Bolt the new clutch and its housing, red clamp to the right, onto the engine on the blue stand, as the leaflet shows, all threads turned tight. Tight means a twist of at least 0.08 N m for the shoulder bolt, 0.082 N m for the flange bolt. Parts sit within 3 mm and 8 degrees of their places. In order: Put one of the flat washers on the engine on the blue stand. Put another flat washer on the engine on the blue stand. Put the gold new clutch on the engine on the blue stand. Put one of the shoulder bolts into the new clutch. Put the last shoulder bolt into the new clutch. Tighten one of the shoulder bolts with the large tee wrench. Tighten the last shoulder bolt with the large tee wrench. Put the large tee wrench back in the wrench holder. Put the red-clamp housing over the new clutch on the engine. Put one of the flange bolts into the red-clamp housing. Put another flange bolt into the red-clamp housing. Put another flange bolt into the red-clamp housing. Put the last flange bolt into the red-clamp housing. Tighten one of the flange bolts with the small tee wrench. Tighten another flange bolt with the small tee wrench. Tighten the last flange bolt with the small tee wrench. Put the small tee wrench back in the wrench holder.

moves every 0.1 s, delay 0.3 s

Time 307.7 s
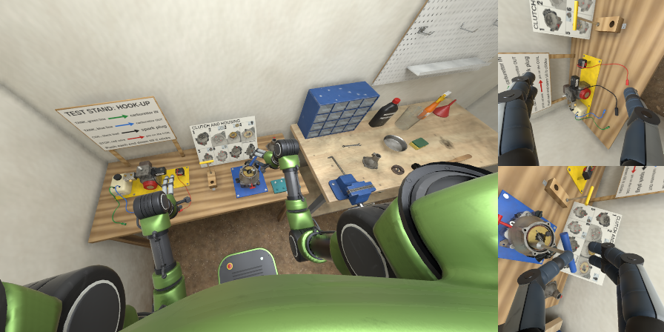C558 R505674371434559546452419534022t500480645i512519647m488519647e547655270 L416671323479564574518577438126t500575645i512426647m488426647e447654216 E488558

R495511502t500505500i500495500m500495500
R496506501t500505500i500494500m500495500
Rt500505500i500495500m500495500
R499501500t500501500i500498500m500499500
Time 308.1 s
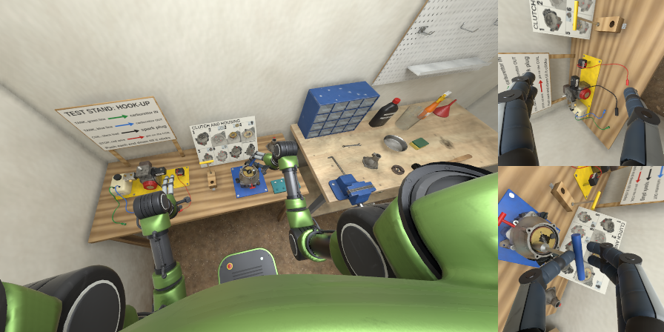C558 R504680371431559541449419530016t500483645i512516647m488516647e547655271 L416671323479564573518576438126t500575645i512426647m488426647e447654216 E488558

R500501500500503500500t500509496i500490496m500491496
R498501499500514500500t500519490i500482492m500483492
R496501499500529500500t500525485i500477488m500477489
R493501499500546500500m500478489
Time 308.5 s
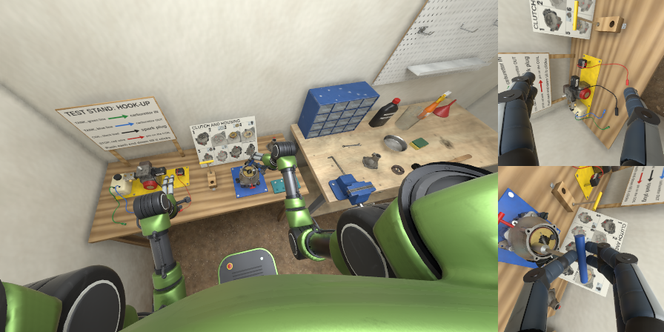C558 R503682372430559541449419530011t500486646i512514648m488514647e547655272 L416671323479564574518577438126t500575645i512426647m488426647e447654216 E488558

R491501500500558500500t500524487i500477489m500477489
R491501501500564500500
R492501503500567500500
R493501505500569500500
